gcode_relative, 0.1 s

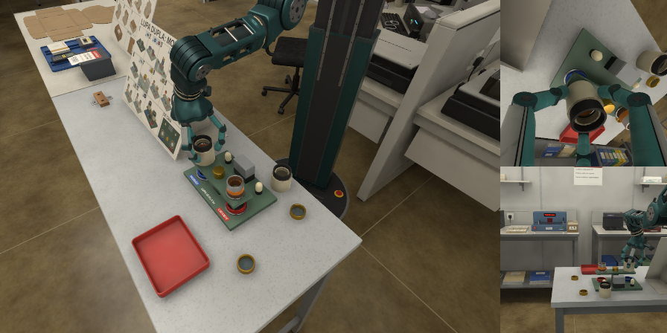R 570 -136 104, 8 25 -97, 30 92 26, 54, tips 0 -35 152, 29 17 152, -32 18 152. Base. Camera 963 222 588, -60 -34 -73, -50 87 1

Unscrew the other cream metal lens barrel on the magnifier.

G91 G1 X0.0 Y0.0 Z0.0 A0.0 B0.0 C0.0 S55.0
